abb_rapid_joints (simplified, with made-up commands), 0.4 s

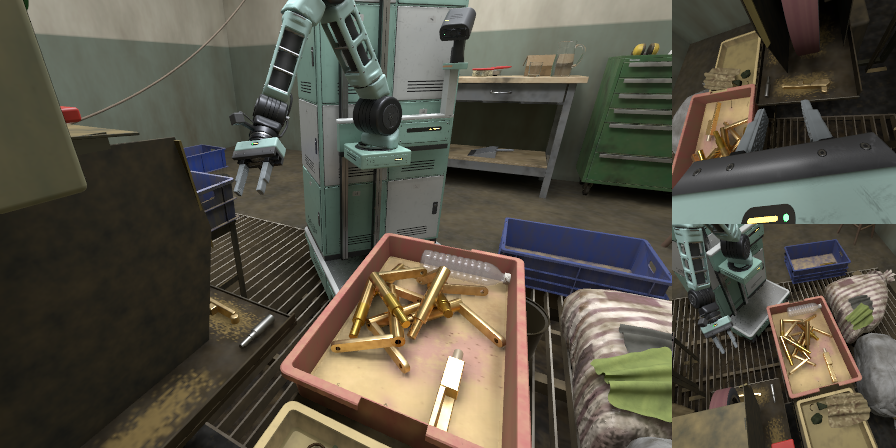R joints 68 26 0 129 115 35 41, 516 -548 303, 69 -34 -64, -54 -83 -15, 47. Torso joints 353. Camera 1241 -556 538, -87 25 -42, 28 96 -1
MoveAbsJ [68.0,25.8,-0.1,129.0,115.4,34.8,41.3], v10, fine, tool0;
g_MoveTo 47.5;
Set_torso [353.3];

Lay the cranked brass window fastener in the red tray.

MoveAbsJ [62.7,38.4,0.3,114.2,120.0,13.9,47.1], v300, fine, tool0;
